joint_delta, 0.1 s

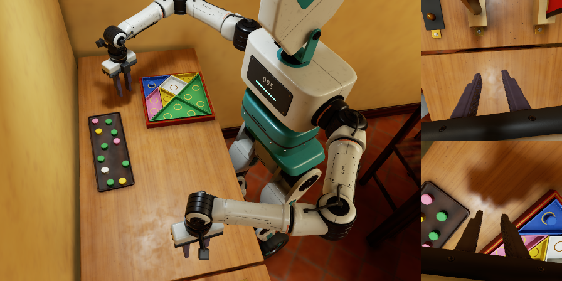R joints 91 74 -97 89 -90 84 -92, 444 -477 83, -1 0 -100, -96 -30 1, 36. L joints 97 40 -100 81 -84 85 -64, 540 250 118, 0 0 -100, 97 -24 0, 40. Torso joints 373. Base. Camera 763 540 1096, -38 -49 -79, -84 53 8

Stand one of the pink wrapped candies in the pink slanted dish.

R504405491396512492360500 L502500501500502502499500 T498 B500500500
